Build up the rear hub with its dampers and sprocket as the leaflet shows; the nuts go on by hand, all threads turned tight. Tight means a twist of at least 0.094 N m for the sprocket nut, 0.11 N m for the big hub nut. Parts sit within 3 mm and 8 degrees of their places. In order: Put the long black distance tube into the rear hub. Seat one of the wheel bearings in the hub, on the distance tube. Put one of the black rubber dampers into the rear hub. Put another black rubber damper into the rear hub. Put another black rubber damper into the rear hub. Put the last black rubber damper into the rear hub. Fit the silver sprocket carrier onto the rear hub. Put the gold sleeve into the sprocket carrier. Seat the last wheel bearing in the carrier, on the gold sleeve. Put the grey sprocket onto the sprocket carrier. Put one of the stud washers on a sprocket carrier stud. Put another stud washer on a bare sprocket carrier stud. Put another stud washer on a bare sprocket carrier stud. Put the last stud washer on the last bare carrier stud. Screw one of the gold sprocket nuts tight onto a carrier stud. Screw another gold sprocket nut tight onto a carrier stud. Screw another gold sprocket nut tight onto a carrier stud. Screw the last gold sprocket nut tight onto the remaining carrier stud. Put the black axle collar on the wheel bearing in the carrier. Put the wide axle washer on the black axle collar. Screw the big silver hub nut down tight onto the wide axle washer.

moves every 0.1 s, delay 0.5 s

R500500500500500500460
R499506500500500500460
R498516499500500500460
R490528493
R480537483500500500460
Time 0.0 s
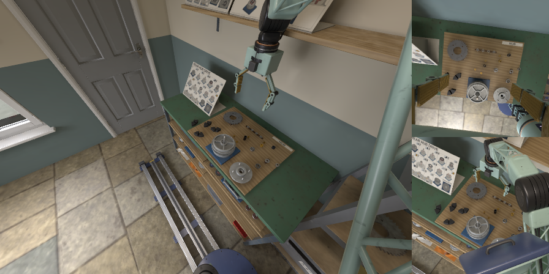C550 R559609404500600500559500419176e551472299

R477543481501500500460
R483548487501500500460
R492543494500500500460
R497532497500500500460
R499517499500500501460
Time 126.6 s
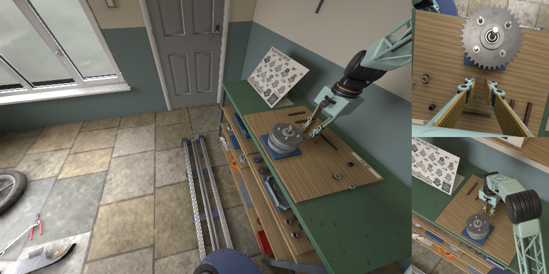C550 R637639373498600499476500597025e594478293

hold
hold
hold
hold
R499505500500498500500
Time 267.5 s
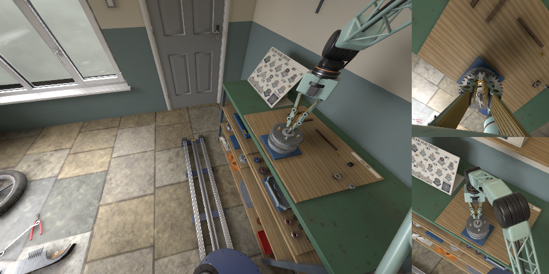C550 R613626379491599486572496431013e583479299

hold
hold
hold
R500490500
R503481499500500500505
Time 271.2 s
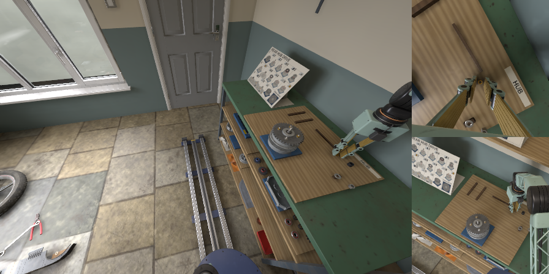C550 R679653353500600500590500457025e621489287

hold
hold
hold
R500500500500500500496
hold
hold
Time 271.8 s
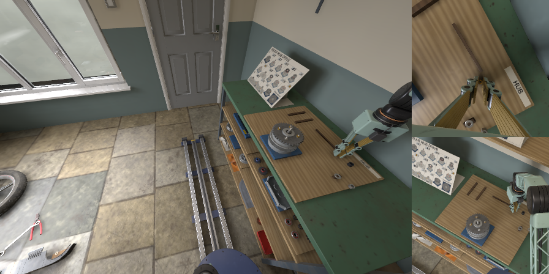C550 R679653353500600500590500457012e621488287

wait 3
R498492501500498500500
R494484501500495500500
R485480501500488500500
R475484501499480500500
R466482502499472500500
R460480504499467500500
R456478504499464501500
R455478504499463502500
R456477503499463502500
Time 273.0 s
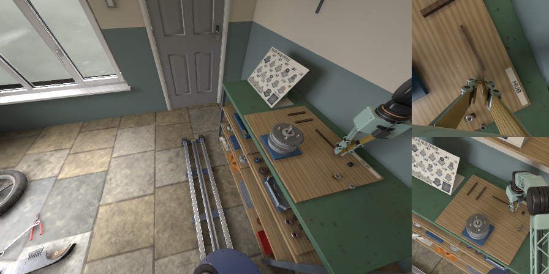C550 R676648353500600501594500465012e618485286

R456478504499463502500
R455478503499462502500
R455478503499463502500
R455477503499463502500
R455477504499463502500
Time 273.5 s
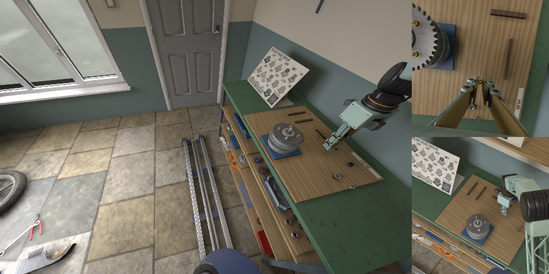C550 R654637355502600500597498526012e602474282

R455478504499463502500
R455478504499463502500
R456478504499463502500
R459481503499465502500
R466495503499472502500
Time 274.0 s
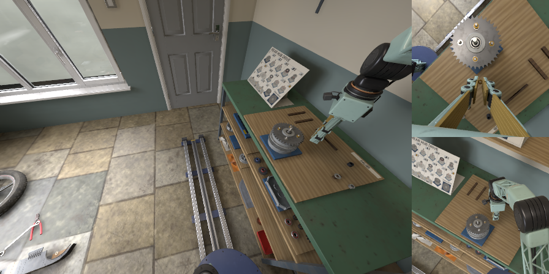C550 R630625356502600501557498582012e586464277

R475510502499479502500
R486520502500488502500
R494520501500496502500
R500512500
hold
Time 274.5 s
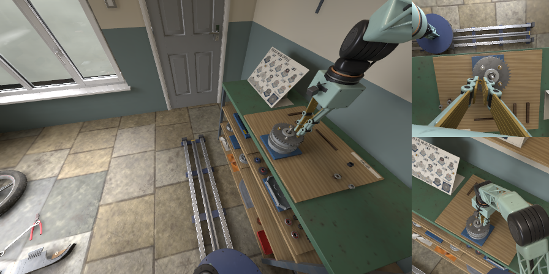C550 R607613358502600500492500600012e571457271

R500500499
hold
hold
hold
hold
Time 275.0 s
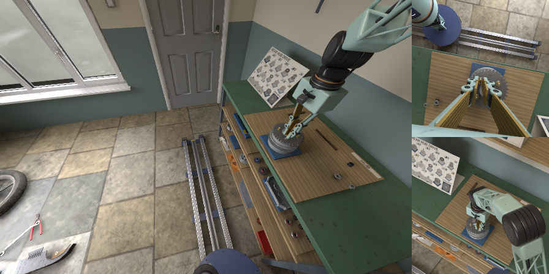C550 R600620359500600499472501596012e570459275

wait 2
R500504501
R499508501
R499509501
R500507500
R500504500501500500500
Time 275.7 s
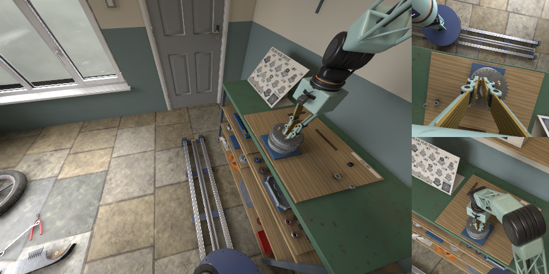C550 R600620359500600500473500596012e570459275

hold
hold
R500500501500512500500
R500500501500525500500
R500500501500534500500
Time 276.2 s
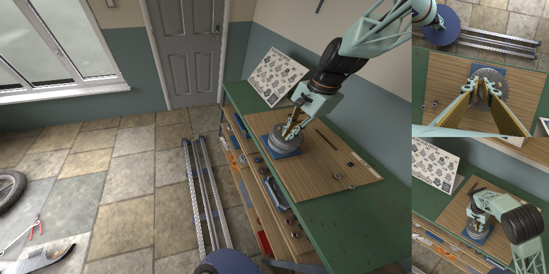C550 R600624359500600499472501596012e570460277

R500500501500539500500
R500500501501540500500
R500500501501540500500
R500500501500540500500
R500500501500540500500
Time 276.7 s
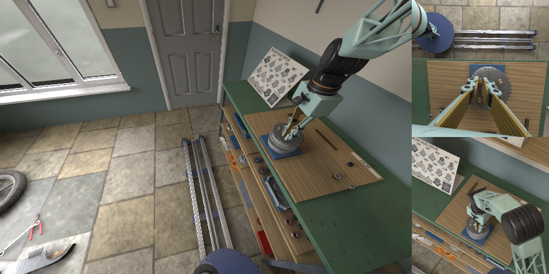C550 R600624359500600500496500600012e570460277

R500500500500541500500
R500500500501541500500
R500500500500540500500
R500500501500540500500
R500500500500540500500
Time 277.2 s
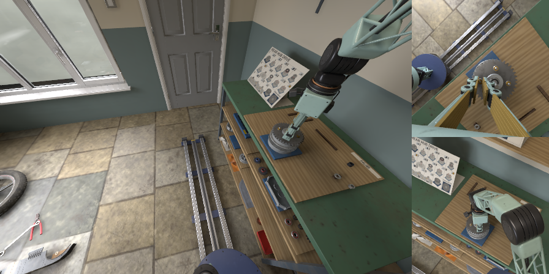C550 R600624359500600500565500576012e570460277

R500500500501540500500
R500500500501540500500
R500500500500540501500
R500500500500540501500
R500500500500540500500
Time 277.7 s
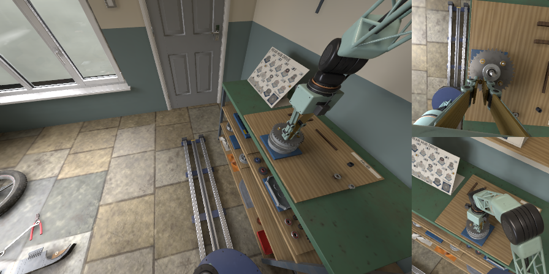C550 R600624359501600500600499510012e570460277

R500500500500541500500
R500500500500541500500
R500500500500540500500
R500500500500539500500
R500500500501540500500
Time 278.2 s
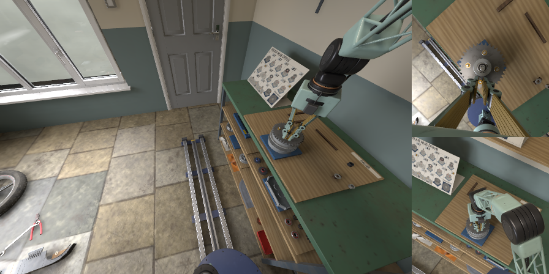C550 R600624359500600500579500439012e571460277

R500500500501540500500
R500500500500540500500
R500500500500540501500
R500500500500540500500
R500500500500540500500
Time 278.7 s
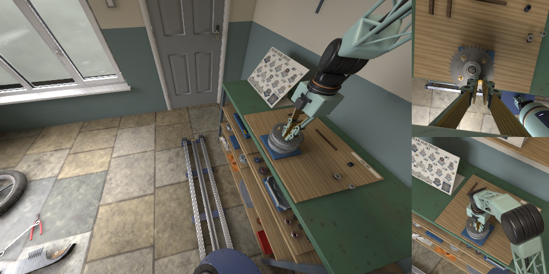C550 R600624359500600500515500401012e570460277

R500500500500540500500
R500500500501535500500
R500500501500527500510
R500499501500516500507
hold
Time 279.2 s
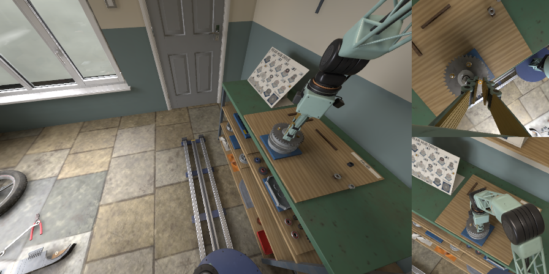C550 R600624359500600500443500418012e571460277

R500500500
hold
hold
hold
R500500500501488499500
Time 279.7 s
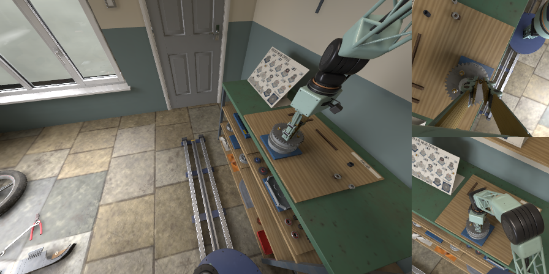C550 R600624359500600500411500454015e570460277

R500500499502476498500
R499500499503467497500
R499500499503462497500
R500500499502460496500
R500500499501459495500
R499500500501460495500
